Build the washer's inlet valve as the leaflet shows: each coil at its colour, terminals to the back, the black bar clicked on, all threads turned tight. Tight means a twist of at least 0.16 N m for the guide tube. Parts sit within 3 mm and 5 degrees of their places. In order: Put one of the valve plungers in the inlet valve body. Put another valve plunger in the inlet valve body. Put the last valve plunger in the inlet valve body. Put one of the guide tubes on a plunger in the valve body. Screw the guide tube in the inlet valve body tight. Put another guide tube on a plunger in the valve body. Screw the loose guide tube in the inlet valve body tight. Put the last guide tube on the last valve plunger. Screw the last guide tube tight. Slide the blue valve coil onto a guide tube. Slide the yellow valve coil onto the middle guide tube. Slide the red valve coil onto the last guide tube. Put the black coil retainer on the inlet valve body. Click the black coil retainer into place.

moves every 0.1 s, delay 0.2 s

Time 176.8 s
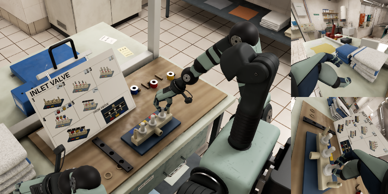C543 R518737485500600500400500509010t512529604i520551605m505552605r492535547e577633462 L418698372467571563589500546044t513489604i519433605m505432605r492467556e486687304

hold
Ri499494498m500495498
R501499499t503510497
hold
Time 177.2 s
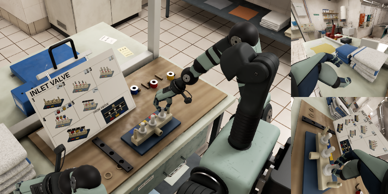C543 R518737485500600500400500509011t513528604i520551605m505552605r492536547e577633462 L418698372467571563589500546044t513489604i519433605m505432605r492467556e486687304

hold
R501499499500501500500t502505499i500497499m500497499
Rt501500500i499500500m500499500
R501499499500499501500t500499500i500501500m500501500
R502499499500494501500i500501500
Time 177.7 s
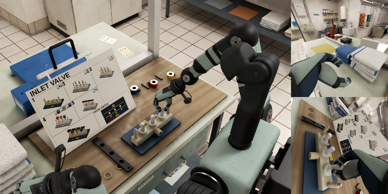C543 R518737485501600500401501510012t513527605i520551605m505552605r492536547e577633461 L418697372467571563589500546044t513489604i519433605m505432605r492467556e486687304

R502499500500477500500t501500500i500501500m500501500
R501499502500460499500t501499500i500502500m500501500
R502500503500453500500t500495500i500505500m500505500
R502500502500451500500m500504500r500499504
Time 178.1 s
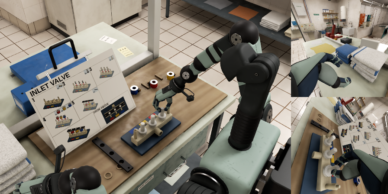C543 R518737484500600500401500486015t513525605i520553605m505554605r492536547e578634466 L418698372467571563589500546044t513489604i519433605m505432605r492467556e486687304

R501500500500451500500
R501499500500451500500r500499504
R501499500500451500500r500499504
R501500500500451500500r500499504
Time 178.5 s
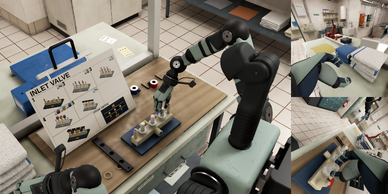C543 R518737485500600500436500423024t513521605i520557605m505558605r492535550e575641479 L418698372467571563589500546044t513489604i519433605m505432605r492467556e486687304

R502501500500451500500r500499504
R502500500500451500500
R502500500500451500500
R502500500501451500500t500503500i500499500m500498500
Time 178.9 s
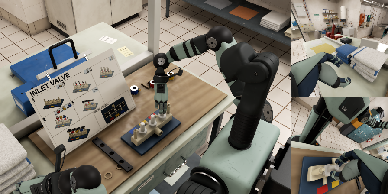C543 R518737485500600500515500401024t513521605i520557605m505558605r492534555e561652484 L418698372467571563589500546044t513489604i519433605m505432605r492467556e486687304

R501500499501451500500t500506500i500495500m500494500
R501500499500455499500
R502500500500471499500t500505500i500495500m500494500
R502500500500489500500t500505500i500495500m500494500
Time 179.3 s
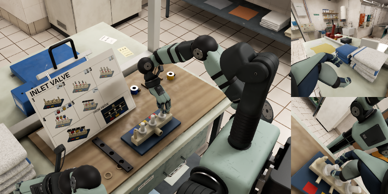C543 R518737485500600500571500430017t513524605i520555605m505554606r492534555e552656479 L418698372467571563589500546044t513489604i519433605m505432605r492467556e486687304

Rt500501500i500499500m500498500
R503500501500505500500t500506498i499497499m500497498
R502500501500524500500t501512496i499495498m500495497r500500498
R502500501500544500500t502516494i499494497m499494496
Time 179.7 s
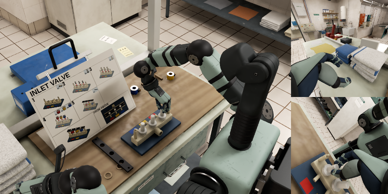C543 R518737485500600500581500442013t513526605i520552606m505551606r492534555e548658475 L418697372467571563589500546044t513489604i519433605m505432605r492467556e486687304

R503499501500552501500t502515495i499494498m499493497r500500497
R503499500500553500500t503515495i499493498m499491496
R502499499500554500500t504514496m500491497r500500498
R502499499500554500500t505514495r500500498
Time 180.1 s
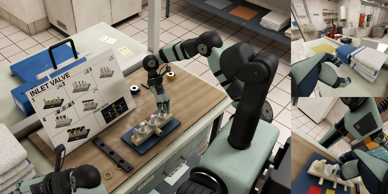C543 R518737485500600500523500403010t510528604i520551605m505551605r492534552e559653483 L418697372467571563589500546044t513489604i519433605m505432605r492467556e486687304

R502499500500554501500
R502499500500554501500t506515495r500500498
R502499500500553500500
R502499499500553500500r500500498
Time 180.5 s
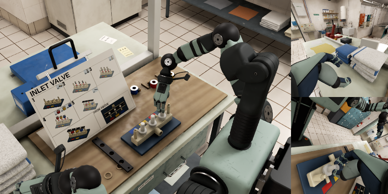C543 R518737485500600500445500416010t511527604i520550605m505550606r492534550e572644481 L418697372467571563589500546044t513489604i519433605m505432605r492467556e486687304

R502499499500554501500
R502499498500552501500
R502499498500542500500t506515495r500501499
R502499498500530500500
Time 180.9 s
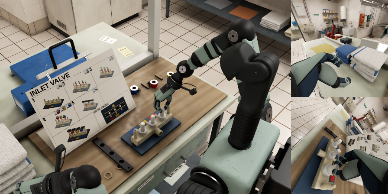C543 R518737485500600500402500480010t511527604i520550605m505550606r492534549e579636470 L418697372467571563589500546044t513489604i519433605m505432605r492467556e486687304

R501499498500516500500
R502499499500506500500
Rr499501499
hold
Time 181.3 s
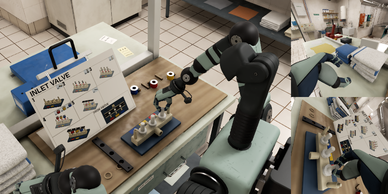C543 R518737485500600500400500509010t512527604i520551605m505550606r492535548e577633462 L418698372468571563589500546044t513489604i519433605m505432605r492467556e486687304

Rt504511497i499495498m500494497
R501499498500500500500t501504499i500498499m500498499r501500500
R502499499t500499500i500501500m500501500r501499501
R502499499500499500500
R502499499500494500500t500499500i500501500
R501500500500477500500i500501500m500501500
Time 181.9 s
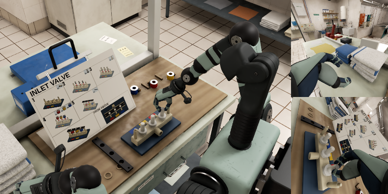C543 R518737485500600500401500510012t511526604i521552605m506552606r492535547e577633462 L418698372467571563589500546044t513489604i519433605m505432605r492467556e486687304

R501500501500460500500t500497500i500503500m500502500
R502500502500452500500t501494500i500505500m500506499r500500502
R502500502501450500500r500499505
R501500501501450500500t501498500i499502500m500503499
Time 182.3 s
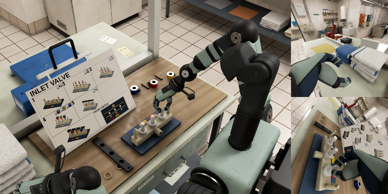C543 R518737485500600500405500469017t511524605i521554605m505554606r492535548e579637474 L418697372467571563589500546044t513489604i519433605m505432605r492467556e486687304

R500499499500451500500r500499505
R501499499500451500500
R502500500500451500500
R502500500500451500500
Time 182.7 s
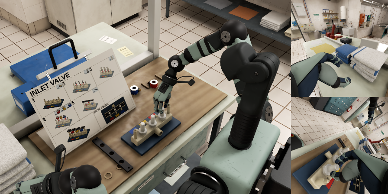C543 R518737485500600500452500412024t512521604i520557605m505558605r492534554e571645482 L418698372467571563589500546044t513489604i519433605m505432605r492467556e486687304

R501500500500451499500
R501500500500451499500
R502500500500452500500t500502500i500499500m500499500
R502500499500452500500t500505500i500495500m500496500
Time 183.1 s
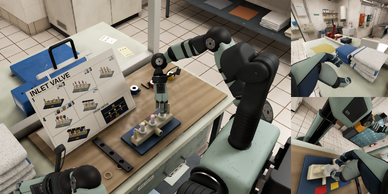C543 R518737485500600500515500401024t512521604i520557605m505558605r492533555e561652484 L418697372467571563589500546044t513489604i519433605m505432605r492467556e486687304

R502500499501454500500t500505500
R502500499501471500500t500505500i500495500m500496500
R502500500500489500500t500504500i500495500m500496500
R502500501t500499500i501500500m500496500
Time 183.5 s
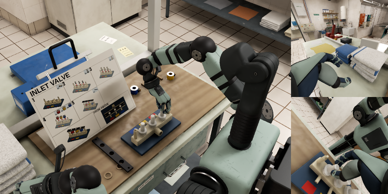C543 R518737485500600500580500440016t513525605i520553605m505555605r492533555e547657474 L418698372467571563589500546044t513489604i519433605m505432605r492467556e486687304

R502500501500505500500t500499500m500496501
R502500501500525500500t500502499i500498499m500501500
R502500500500544500500t501508498i499495499m500498499
R503499501500552500500t501510498i499494499m500497498r500500498
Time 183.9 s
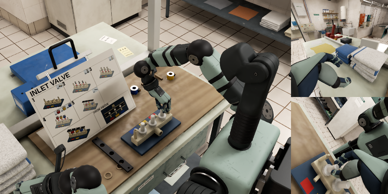C543 R518737485500600500579500438014t512525605i521552605m505551606r492533555e550657477 L418697372467571563589500546044t513489604i519433605m505432605r492467556e486687304

R502499501500553500500t502510498m500495498
R502499500500553500500t503511497i499494498m499494497r500500497
R502499499500554501500t504512497m499493497
R502499500500553501500t505513496i498493498r500500498
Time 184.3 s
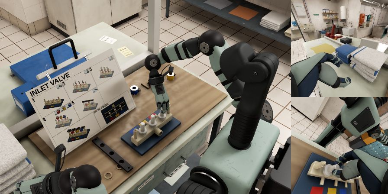C543 R518737485500600500523500403011t510528604i521551606m506552605r492533553e560653483 L418697372468571563589500546044t513489604i519433605m505432605r492467556e486687304

R502499500499553501500t505514495r500500498
R501499500500553501500r500500498
R501499499500553500500i498492497r500500498
R501499499500553500500r500501498
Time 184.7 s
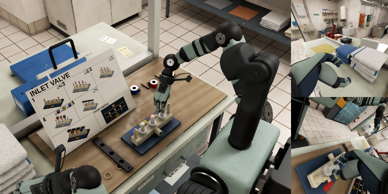C543 R518737485500600500437500422010t511528604i520550606m505551605r492534550e575641479 L418697372467571563589500546044t513489604i519433605m505432605r492467556e486687304

R501499499500551501500
R501499499500542501500
R501499500500530501500r499501499
R501499500500516500500
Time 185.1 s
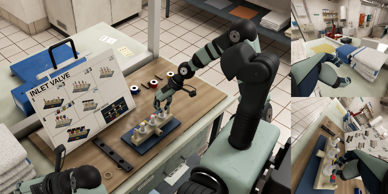C543 R518738485500600500402500480010t511528604i520550605m505552605r492534548e579636470 L418697372467571563589500546044t513489604i519433605m505432605r492467556e486687304

hold
hold
hold
R501499500501501500500t504510497i499494498m500495498r500501499
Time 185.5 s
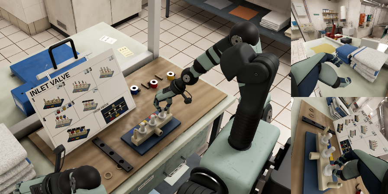C543 R518738485500600500400500509010t511528604i520550605m505552605r491535548e578633463 L418698372467571563589500546044t513489604i519433605m505432605r492467556e486687304

Rt502503499i500498499m500498499r500501500
R501499500500499500500t500499500i500501500m500501500r500499500
R502499500500494500500r500499501
R502499500500480500500i499501500m500501500
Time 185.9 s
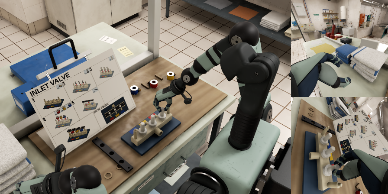C543 R518737485500600500400500510012t510527604i520550605m505552605r491536547e577633462 L418698372467571563589500546044t513489604i519433605m505432605r492467556e486687304

R501499501500466500500t500499500i500501500m500501500
R502500502500459500500t500497500i500503500m500503500
R502500502500457500500t501495500i500506500m500505500r500500502
R501500501500457500500m500503500r500499504
